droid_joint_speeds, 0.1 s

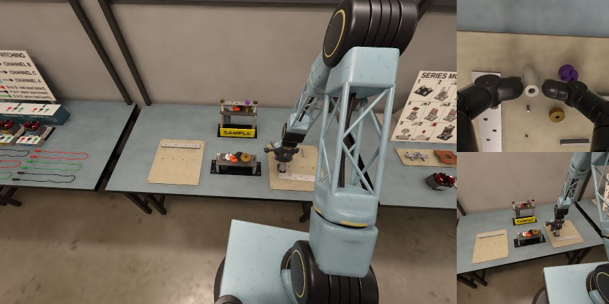R joints -5 44 -1 125 4 8 -7, 590 36 902, 7 0 -100, 99 12 7, 20, tips 0 -23 158, 30 125 157, 0 20 160, -30 124 157. Torso joints 651. Base. Camera 11 216 1791, 56 10 -82, 17 -98 0

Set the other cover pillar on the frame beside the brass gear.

[0.00, 0.00, 0.00, 0.00, 0.00, 0.00, 0.00, 0.92, 0.000, 0.000, 0.000, 0.000, 0.000, 0.000, 0.000, -0.015, 0.000, 0.000, 0.000, 0.000, 0.000, 0.000, 0.000, 0.00]
